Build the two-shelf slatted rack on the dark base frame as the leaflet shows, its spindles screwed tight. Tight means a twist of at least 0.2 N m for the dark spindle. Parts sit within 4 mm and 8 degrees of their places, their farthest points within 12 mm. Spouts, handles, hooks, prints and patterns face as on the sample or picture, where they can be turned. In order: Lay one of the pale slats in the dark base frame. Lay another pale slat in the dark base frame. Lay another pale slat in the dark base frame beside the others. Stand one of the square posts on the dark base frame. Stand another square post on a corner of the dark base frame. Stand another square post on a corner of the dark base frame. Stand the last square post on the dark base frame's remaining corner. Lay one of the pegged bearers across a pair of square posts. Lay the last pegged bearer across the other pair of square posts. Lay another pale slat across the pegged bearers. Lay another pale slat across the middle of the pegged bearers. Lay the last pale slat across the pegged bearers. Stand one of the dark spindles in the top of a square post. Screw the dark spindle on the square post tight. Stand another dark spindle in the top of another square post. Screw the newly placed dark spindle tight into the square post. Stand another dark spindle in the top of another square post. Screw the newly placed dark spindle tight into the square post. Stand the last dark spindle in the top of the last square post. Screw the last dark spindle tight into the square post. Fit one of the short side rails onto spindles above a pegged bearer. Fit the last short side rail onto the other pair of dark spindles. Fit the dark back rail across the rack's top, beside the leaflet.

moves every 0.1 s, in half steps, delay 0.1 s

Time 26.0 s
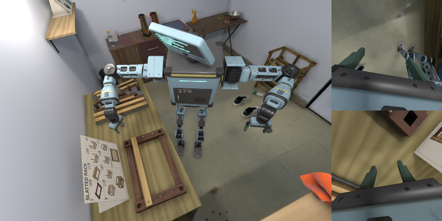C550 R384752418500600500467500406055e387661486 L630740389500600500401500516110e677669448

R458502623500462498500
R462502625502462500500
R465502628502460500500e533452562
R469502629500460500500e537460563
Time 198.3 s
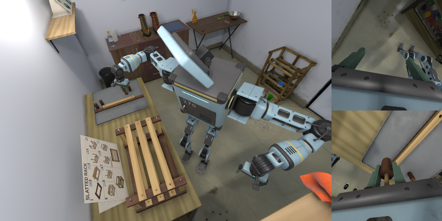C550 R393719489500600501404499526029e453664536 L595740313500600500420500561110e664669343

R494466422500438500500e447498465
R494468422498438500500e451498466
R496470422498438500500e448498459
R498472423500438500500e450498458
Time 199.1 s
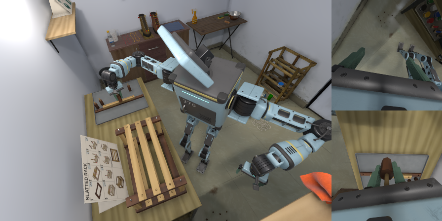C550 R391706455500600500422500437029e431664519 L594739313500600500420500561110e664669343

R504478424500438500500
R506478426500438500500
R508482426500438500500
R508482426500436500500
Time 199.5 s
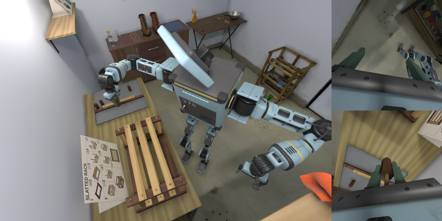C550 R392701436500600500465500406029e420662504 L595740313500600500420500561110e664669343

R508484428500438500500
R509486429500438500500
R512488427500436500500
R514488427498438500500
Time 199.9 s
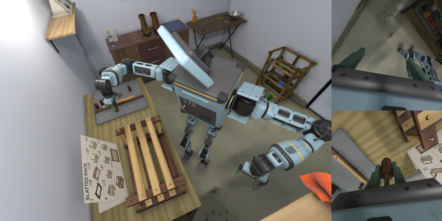C550 R394697420500600500513500401029e413661490 L595740313500600500420500561110e664669343

R515490430498438500500
R515490430500438500500e484488435
R515492430500438500500
R515492432498438500500
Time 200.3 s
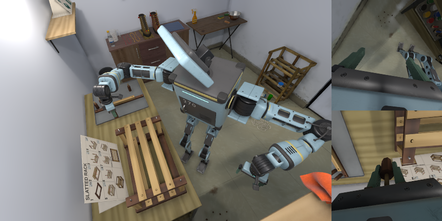C550 R397695405501600500556500417029e410659476 L595740313500600500420500561110e664669343

R514494435498442500500
R513494441500448500500
R511496457500460500500
R509496471500474500500
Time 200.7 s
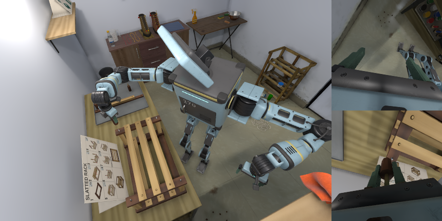C550 R399694392501600500583499444029e409659466 L595740313500600500420500561110e664669343

R504498486500486500500
hold
hold
R500500500
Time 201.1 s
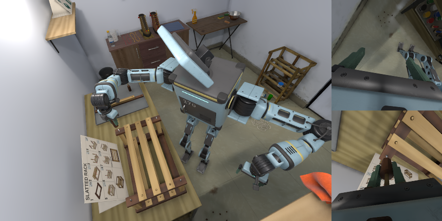C550 R401694388501600500589499455029e409659462 L595740313500600500420500561110e664669343

hold
R500508500
R500522500
R500532500
R500532500
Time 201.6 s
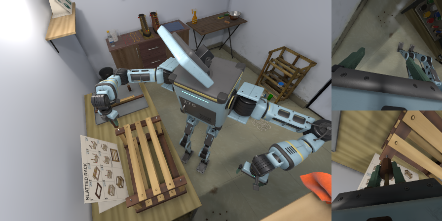C550 R401696388501600500589499455029e408660463 L595740313500600500420500561110e664669343

R500530502
R500528500
R500524500
R500518500
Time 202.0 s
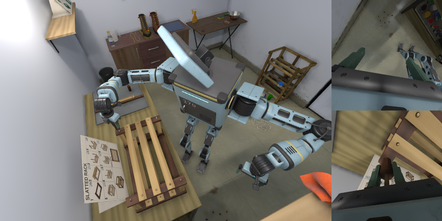C550 R401703388501600500589499455029e408662464 L595740313500600500420500561110e664669343

R500516500e499498504
R500520500
R500516500
hold
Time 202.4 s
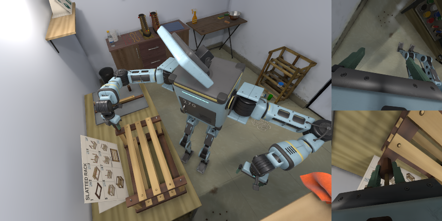C550 R401707388501600500589499455029e408663464 L595740313500600500420500561110e664669343

R500504500
hold
hold
R500504500500546500500
R500504500500594500500
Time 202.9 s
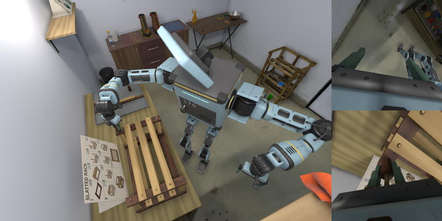C550 R401707388501600499583499444029e408663464 L595740313500600500420500561110e664669343

R500504500500614500500
R500504500500614500500e500496500
R500504500500614500500
R500504500500616498500
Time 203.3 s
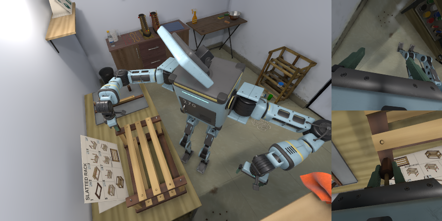C550 R401707388501600499524499403029e408663464 L595740313500600500420500561110e664669343

R500504500500616498500
R500504500500614500500e500498500
R500504500500614500500
R500504500500616498500
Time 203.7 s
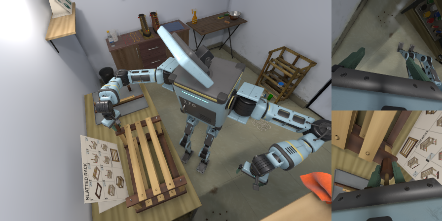C550 R401707388501600500443500418029e408663464 L595740313500600500420500561110e664669343

R500504500500616498500
R500504500500614498500e500496500
R500504500500614498500
R500504500500616498500
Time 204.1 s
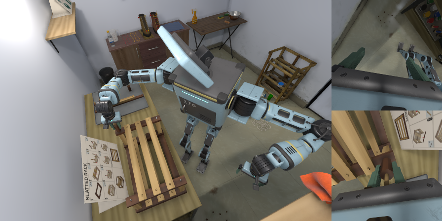C550 R401707388501600500401501489029e408663464 L595740313500600500420500561110e664669343

R500504500500616498500
R500504500500614498500e500498500
R500504500500614498500
R500504500500616498500
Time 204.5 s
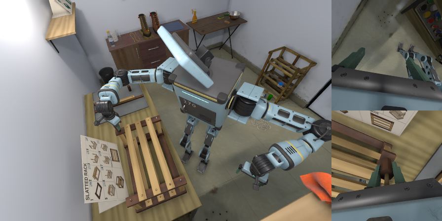C550 R401708388501600500426501567029e408663464 L595740313500600500420500561110e664669343

R500504500500616498500
R500504500500614500500e500496500
R500504500500614500500
R500504500500616498500
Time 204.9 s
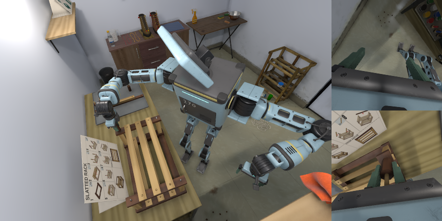C550 R401708388501600500502500600029e408663464 L595740313500600500420500561110e664669343

R500504500500614500500
R500504500500614500500e500498500
R500504500500614500500
R500504500500608500500
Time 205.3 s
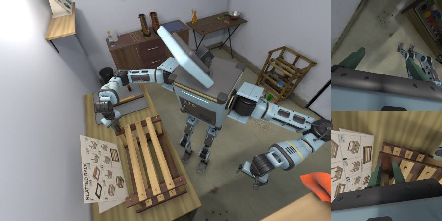C550 R401708388501600500583499556029e408663464 L595740313500600500420500561110e664669343

R500504500500568500500
R500504500500526500500
hold
hold
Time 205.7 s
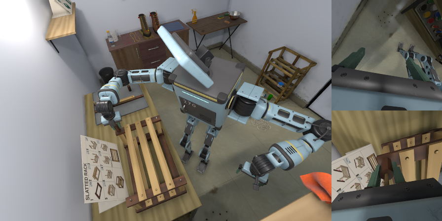C550 R401708388501600500596499528029e408663464 L595740313500600500420500561110e664669343

R500500500
hold
hold
hold
R500500500500500500510
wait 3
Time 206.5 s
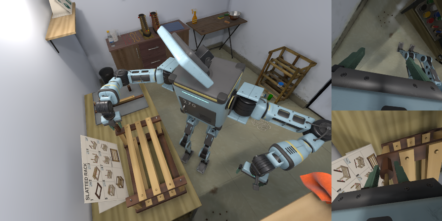C550 R401708388501600500596499528039e408663464 L595740313500600500420500561110e664669343

R500500500500496500500
R500502500500464500500
R500504500500422500500
R500504500500396500500
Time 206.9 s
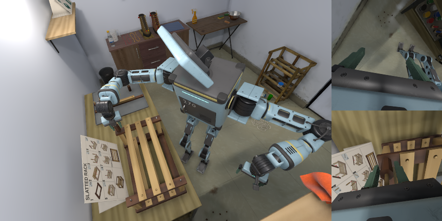C550 R401708388501600500584499554039e408664464 L595740313500600500420500561110e664669343

R500502500500388500500e500498500
R500500500500388500500
R500500500500388500500
R500502500500386500500
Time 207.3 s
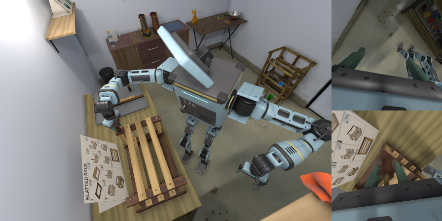C550 R401708388501600500526500597039e408663464 L595740313500600500420500561110e664669343

R500500500500386500500e500498500
R500500500500388500500
R500500500500388500500
R500502500500388500500
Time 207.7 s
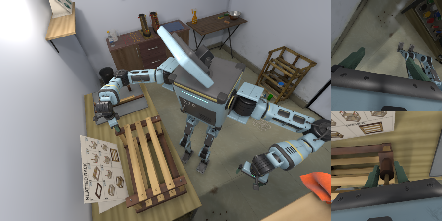C550 R401708388501600500445501584039e408664464 L595740313500600500420500561110e664669343

R500500500500386500500e500496500
R500500500500386500500
R500498500500388500500
R500500500500388500500
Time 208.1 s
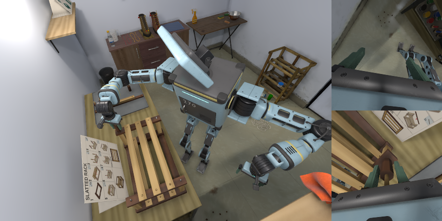C550 R401708388501600500401501514039e408664464 L595740313500600500420500561110e664669343

R500500500500388500500e500498500
R500500500500386500500
R500500500500386500500
R500502500500388500500
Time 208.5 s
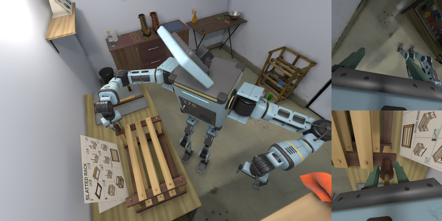C550 R401708388502600500424501435039e408664464 L595740313500600500420500561110e664669343

R500500500500386500500e500496502
R500500500498386500500
R500500500498388500500
R500500500500388500500
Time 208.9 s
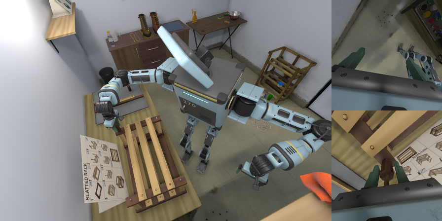C550 R401708388502600500498500400039e408664464 L595740313500600500420500561110e664669343

R500500500500386502500e500496500
R500500500500386500500
R500500500500388500486
R500500500500422500500
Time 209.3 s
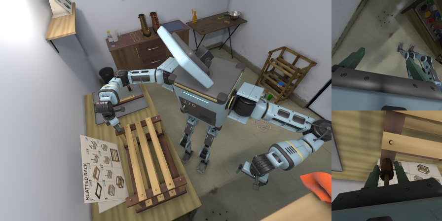C550 R401708388501600500574499432038e408664464 L595740313500600500420500561110e664669343

R500500500498466500500
hold
R500500500500502500500
R500500498500534500500
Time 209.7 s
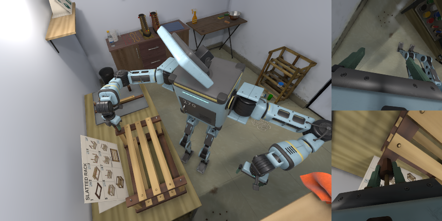C550 R401708388501600500588499453029e408665464 L595740313500600500420500561110e664669343

R500500500500580500500e500494500
R500500500500606500500
R500500500500612500500
R500500500500614500500
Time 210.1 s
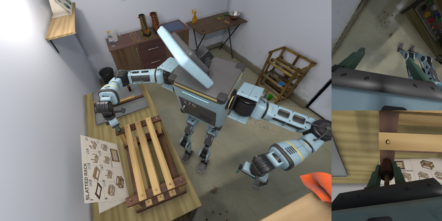C550 R401708388501600500537499407029e408664464 L595740313500600500420500561110e664669343

R500500500500614500500e500496500
R500500500500614500500
R500500500500612500500
R500500500500612500500
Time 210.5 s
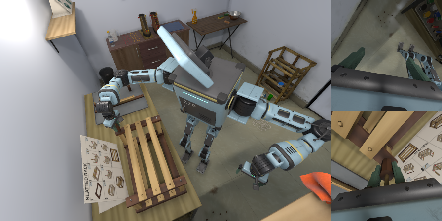C550 R401708388501600499464500407029e408664464 L595740313500600500420500561110e664669343

R500500500500612500500e500496498
R500500500500614498500
R500500500500614498500
R500500500502612500500
